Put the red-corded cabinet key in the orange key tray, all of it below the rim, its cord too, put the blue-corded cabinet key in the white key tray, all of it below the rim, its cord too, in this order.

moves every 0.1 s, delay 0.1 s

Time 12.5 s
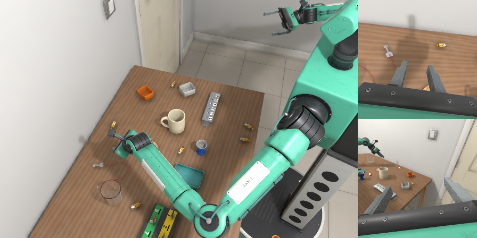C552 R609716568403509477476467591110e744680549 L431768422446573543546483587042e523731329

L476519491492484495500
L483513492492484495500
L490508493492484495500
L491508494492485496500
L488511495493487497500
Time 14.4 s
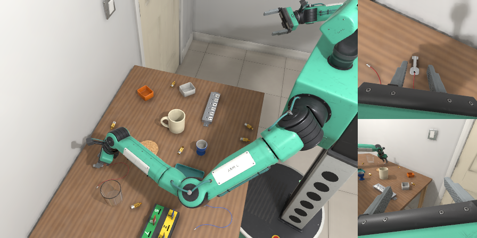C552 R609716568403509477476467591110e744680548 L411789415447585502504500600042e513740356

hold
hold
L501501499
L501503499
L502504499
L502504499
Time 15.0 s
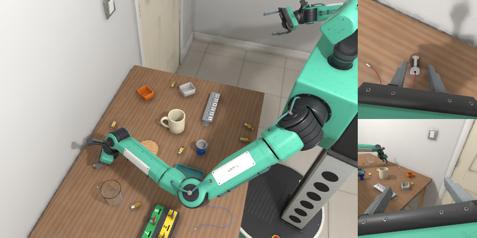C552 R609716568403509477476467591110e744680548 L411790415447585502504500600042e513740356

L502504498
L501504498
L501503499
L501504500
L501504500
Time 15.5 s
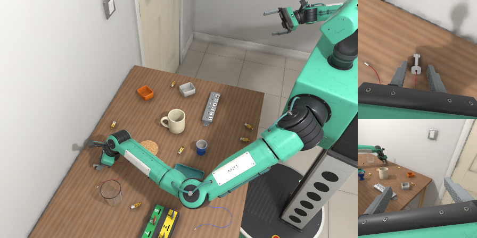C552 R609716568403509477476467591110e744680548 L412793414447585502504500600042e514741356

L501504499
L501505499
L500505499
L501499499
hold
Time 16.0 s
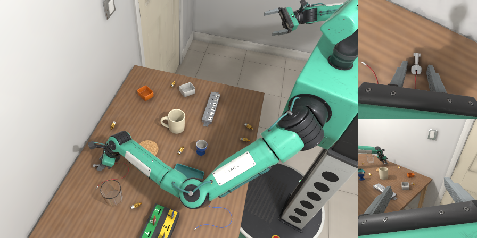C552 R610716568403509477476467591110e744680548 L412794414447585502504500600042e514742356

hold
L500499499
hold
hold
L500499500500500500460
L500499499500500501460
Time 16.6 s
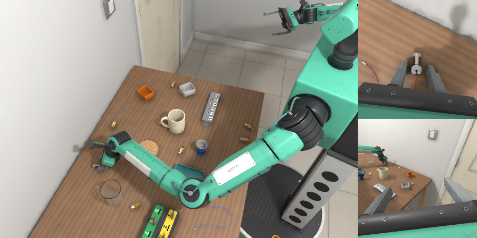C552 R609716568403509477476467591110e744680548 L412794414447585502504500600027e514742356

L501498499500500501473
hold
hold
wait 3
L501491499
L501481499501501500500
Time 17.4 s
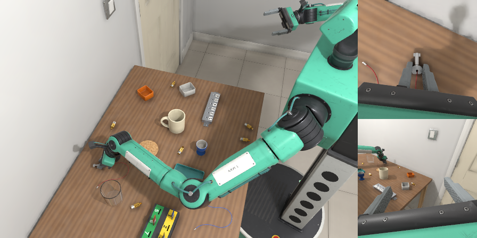C552 R609716568403509477476467591110e744680548 L412794414447585502504500600021e514741355

L500469496501503500500
L500459492500504500500
L499453487500504499500
L499453483500504499500
L499452480500504500500
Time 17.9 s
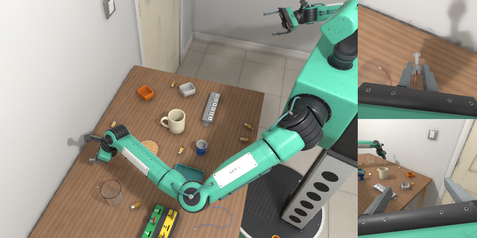C552 R609716568403509477476467591110e744680548 L411774410447585506510500599021e512733348

L499453477500504500500
L499453475500505500500
L499453476500505500500
L498452476500504500500
L499453477500504500500
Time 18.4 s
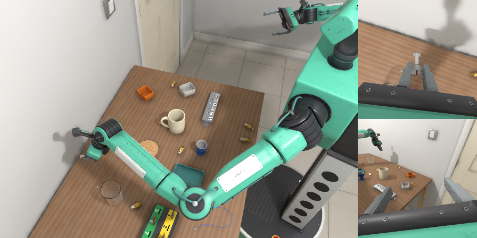C552 R609716567403509477476467591110e744680548 L410748398448585510519500598021e512721338

L499455479500504500500
L499458483500504500500
L500461488500504500500
L501464494500504500500
L502463501500504500500
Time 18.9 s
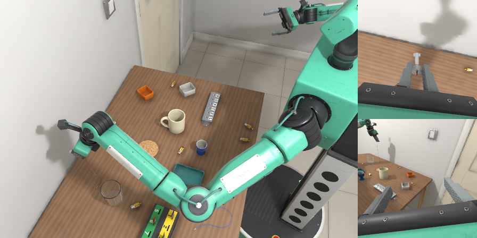C552 R609716567403509477476467591110e744680548 L410725389449585515527500596021e511712336

L503459508500504500500
L505458514500504500500
L507458518500504500500
L509461523500504500500
L510465527500504500500
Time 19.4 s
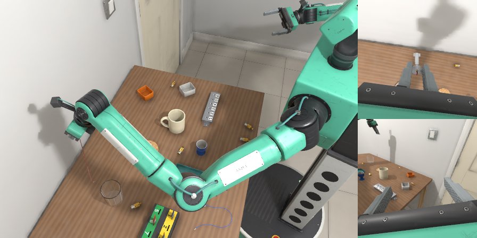C552 R609716568403509477476467591110e744680548 L412703396450585519535500594021e505705345

L511473533500505500500
L513481538500505500500
L515490543500504500500
L516496546500504500500e492504526
L516499548500504500500
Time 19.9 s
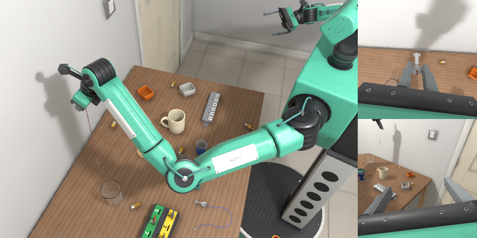C552 R609716568403509477476467591110e744680548 L418692417452585523542500591021e500703358

L516499550501504500500
L517498550501505501500
L518499550500505500500
L517499549500504500500
L517499550500504500500
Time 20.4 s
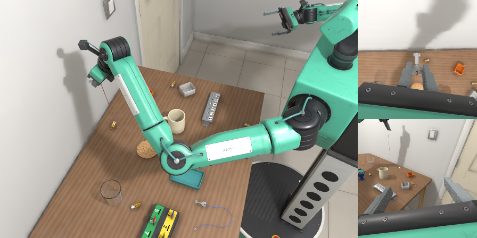C552 R609716568403509477476467591110e744680548 L427692445454585527550500587021e496703374

L517499550501504500500
L517499550501505500500e498500538
L517499550500505500500
L517499550500504501500
L516499549500504501500
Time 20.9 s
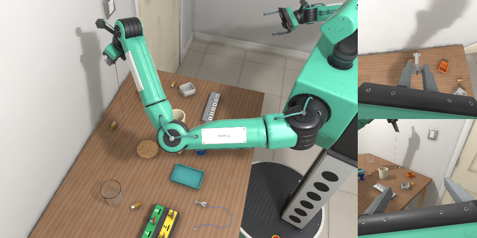C552 R609716568403509477476467591110e744680548 L436692474457585530557499582021e495701394

L517499549500505500500
L517499549500504499500
L516499547499504498500
L515499543498504497500
L514500539498504497500
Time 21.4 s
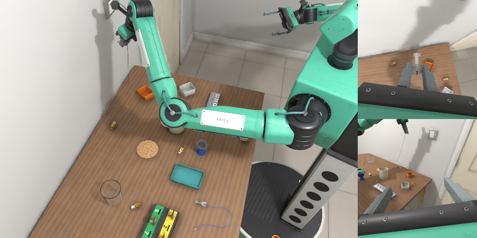C552 R609716568403509477476467591110e744680548 L445692501461587532564500577021e499695415

L512505533498505498500
L510510529498505498500e511497529
L508517524498504497500e511503527
L507523520498504497500e508503520
L506523514497504498500e507505515
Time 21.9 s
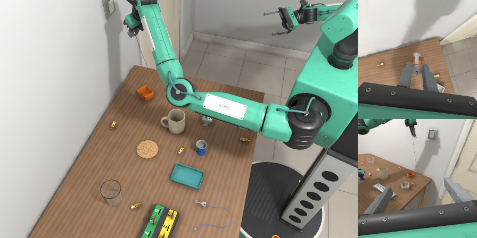C552 R610716568403509477476467591110e744679548 L450697518468590531569499572021e503693428

L504518509498504498500e505503513
L503511505498504497500
L502504501498504498500
L502500499498503499500
L501500498
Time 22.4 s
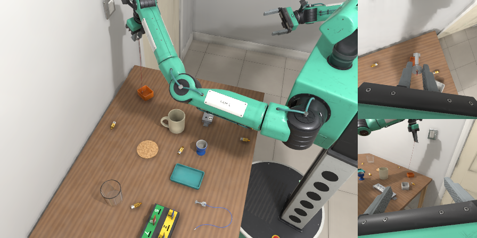C552 R609716568403509477476467591110e745680548 L452706524475592529575500566021e506694433

hold
hold
hold
hold
hold
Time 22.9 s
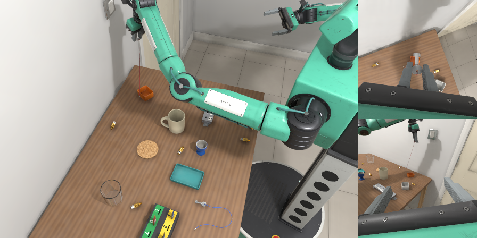C552 R609716568403509477476467591110e745680548 L452706524476593528575500566021e506694433

L500499497
hold
hold
hold
hold
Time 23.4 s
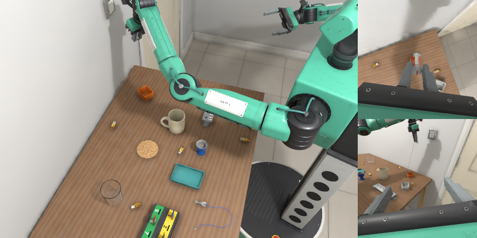C552 R609716568403509477476467591110e745680548 L452706523476593528575500566021e506694433

hold
hold
hold
hold
hold
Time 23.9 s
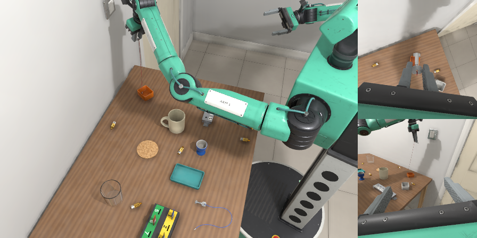C552 R609716568403509477476467591110e745680548 L452706523476593528575500566021e506694433

hold
hold
hold
hold
hold
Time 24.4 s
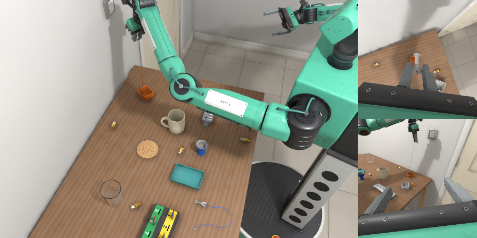C552 R609716568403509477476467591110e745680548 L452706523476593528575500566021e506694433

hold
hold
hold
hold
hold
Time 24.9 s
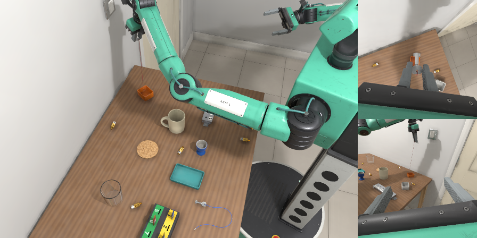C552 R609716568403509477476467591110e745680548 L452706523476593528575500566021e506694433

hold
hold
hold
hold
hold
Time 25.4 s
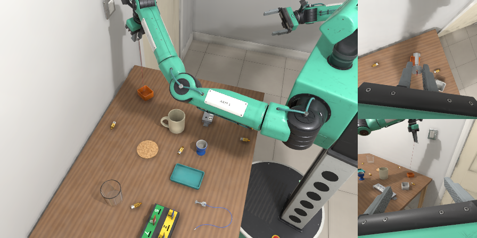C552 R609716568403509477476467591110e745680548 L452706523476593528575500566021e506694433

hold
L501509499
L501519500
L494524497
L489522492
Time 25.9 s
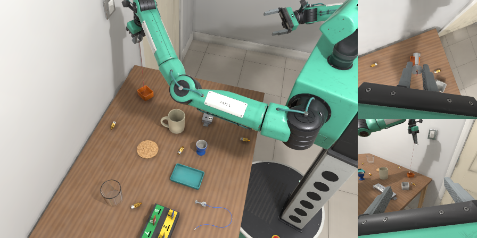C552 R610716568403509477476467591110e745680548 L452712524476593528575500566021e505698432

L499523484
L513522481
L521523493
L523523511
L513523525
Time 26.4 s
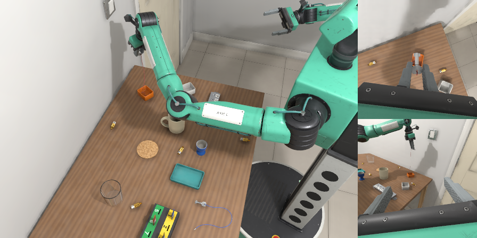C552 R609716567403509477476467591110e745680548 L456725519475593528575500566021e504709426

L497523528
L482522518
L473522503
L475522486
L484522473e495519481
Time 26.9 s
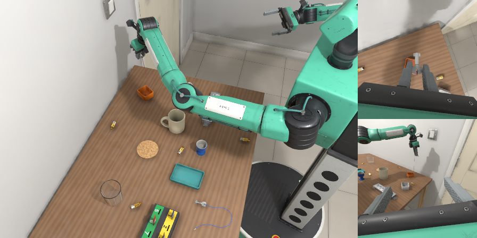C552 R609716568403509477476467591110e745680548 L450739529476593528575500566021e507709433

L501522470e494529471
L517522476
L526523491
L527523507
L517523521
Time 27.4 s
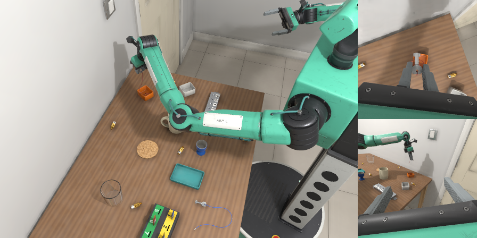C552 R610716568403509477476467591110e745679548 L455752519475593528575500566021e506724422

L503523528
L486522522
L474522510
L474521492
L481522477
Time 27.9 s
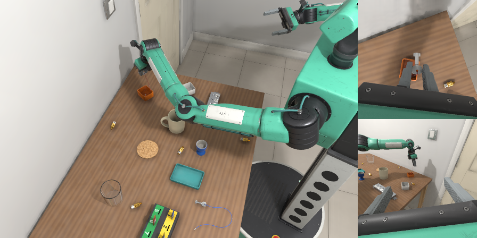C552 R609716568403509477476467591110e744679548 L451765529476593528575500566021e511722433

L497523472
L512522477
L520523490
L521521502
L513512504
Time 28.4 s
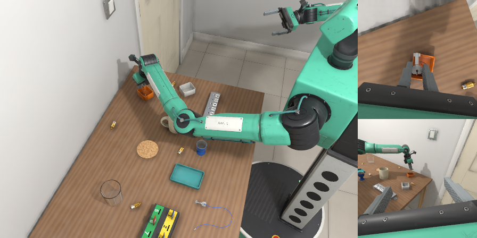C552 R610716568403509477476467591110e745679548 L454778520475593528575500566021e511733422

L504503500e504506502
L501499498
hold
hold
hold
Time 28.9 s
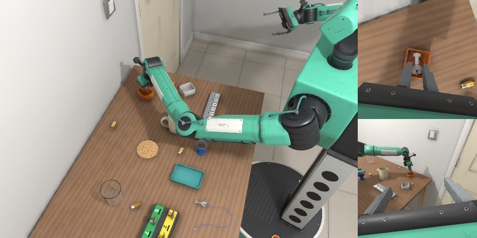C552 R609716568403509477476467591110e745680548 L456780521475593528575500566021e512735423

hold
L500499499
hold
hold
hold
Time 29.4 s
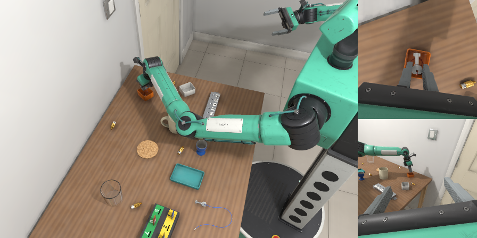C552 R609716568403509477476467591110e745680548 L456780521475593528575500566021e512735423

hold
hold
hold
hold
hold
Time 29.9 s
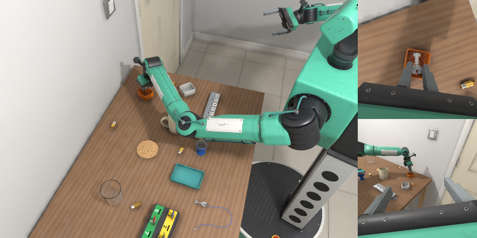C552 R609716568403509477476467591110e745680548 L456780521475593528575500566021e512735423

hold
hold
hold
hold
hold
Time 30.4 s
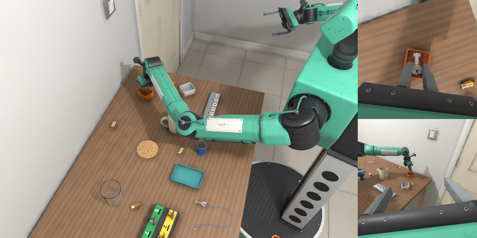C552 R609716568403509477476467591110e745680548 L456780521475593528575500566021e512735423

hold
hold
hold
hold
hold
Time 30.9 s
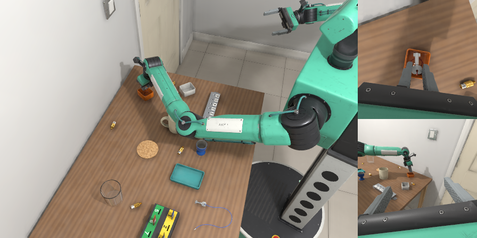C552 R609716568403509477476467591110e745680548 L456780521475593528575500566021e512735423

hold
hold
hold
hold
hold
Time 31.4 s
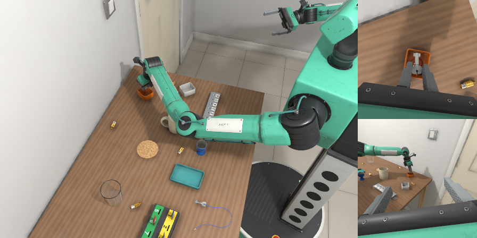C552 R609716568403509477476467591110e745680548 L456780521475593528575500566021e512735423

hold
hold
hold
hold
hold
